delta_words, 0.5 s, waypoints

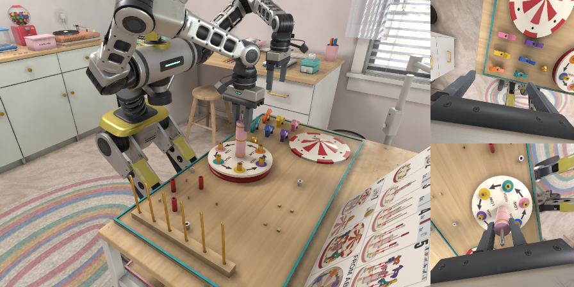R 80 378 773, 0 100 0, -77 0 64, 31. L 231 342 1063, 0 100 0, -56 0 -83, 110. Base. Camera 527, 0 50 87, 100 0 0

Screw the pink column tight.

R right 0 open 13 L right 0 B500500500
